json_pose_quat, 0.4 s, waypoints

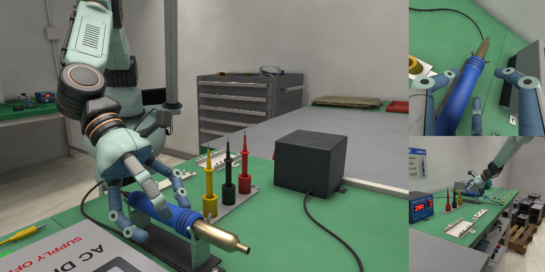R 739 -18 68, 62 38 -69, 53 -85 0, 72, tips 0 -43 147, 38 22 146, -38 22 146. Base. Camera 1110 -83 288, -91 33 -26, 35 94 -3
{"arm": {"position": [0.739, -0.018, 0.068], "rotation": [0.110, -0.884, -0.250, -0.380], "gripper": 0.072, "thumb": [0.000, -0.043, 0.147], "index": [0.038, 0.022, 0.146], "middle": [-0.038, 0.022, 0.146]}, "base": [0.000, 0.000, 0.000]}

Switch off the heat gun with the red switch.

{"arm": {"position": [0.712, -0.011, 0.131], "rotation": [0.090, -0.898, -0.235, -0.361], "gripper": 0.039, "thumb": [0.000, -0.025, 0.147], "index": [0.024, 0.013, 0.146], "middle": [-0.023, 0.013, 0.146]}}
